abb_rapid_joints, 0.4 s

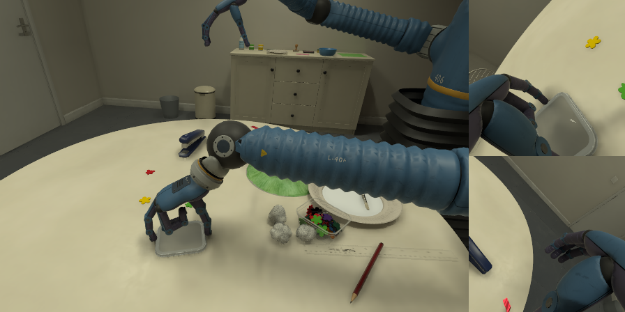R joints 111 10 -82 74 -114 86 -117, 874 127 338, 0 0 -100, 100 0 0, 116, tips 15 -27 139, 23 111 142, 6 111 142, -11 111 137. L joints 74 64 -65 76 58 -57 36, 865 685 14, 2 1 -100, -94 -34 -2, 68, tips 15 15 141, 15 -99 142, 7 -36 68, -9 -35 60. Torso joints 238. Camera 692 1078 433, 13 -87 -48, -99 -16 2
T_ROB_R: MoveAbsJ [110.7,10.3,-82.4,74.5,-114.2,86.1,-116.6], vmax, fine, tool0;
T_ROB_R: g_MoveTo 116.2;
T_ROB_R: Set_thumb [15.0,-27.0,138.7];
T_ROB_R: Set_index [23.1,110.7,142.2];
T_ROB_R: Set_middle [6.1,111.0,142.1];
T_ROB_R: Set_ring [-10.6,111.5,137.5];
T_ROB_L: MoveAbsJ [73.7,64.3,-64.9,76.2,57.7,-57.4,35.7], vmax, fine, tool0;
T_ROB_L: g_MoveTo 67.8;
T_ROB_L: Set_thumb [14.9,15.3,141.4];
T_ROB_L: Set_index [14.8,-98.6,142.4];
T_ROB_L: Set_middle [6.6,-36.4,67.6];
T_ROB_L: Set_ring [-9.0,-34.6,59.6];
Set_torso [238.3];

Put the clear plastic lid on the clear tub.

T_ROB_L: MoveAbsJ [74.2,64.4,-64.6,76.4,57.9,-58.2,35.4], vmax, fine, tool0;
T_ROB_L: g_MoveTo 49.0;
T_ROB_L: Set_thumb [15.0,9.0,142.5];
T_ROB_L: Set_index [14.8,-90.4,142.8];
T_ROB_L: Set_middle [6.6,-36.4,67.5];
